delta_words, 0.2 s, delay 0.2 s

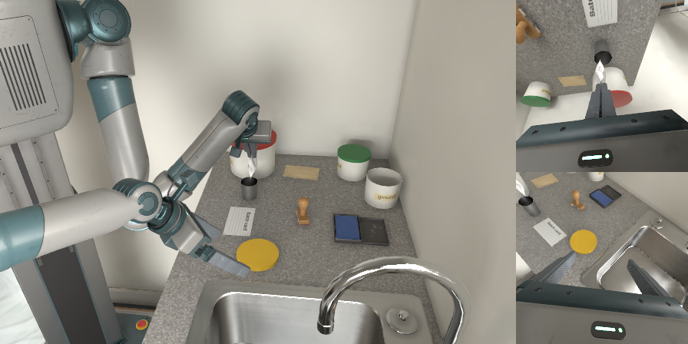R -72 610 654, 55 76 33, 51 0 -86, 126. L -24 590 1048, 8 79 60, -99 1 12, 2. Camera 748, -1 53 85, 100 1 0

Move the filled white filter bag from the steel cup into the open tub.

R right 0 tipaway 0 L right 95 up 30 near 5 tipaway 1 cw 16 close 1
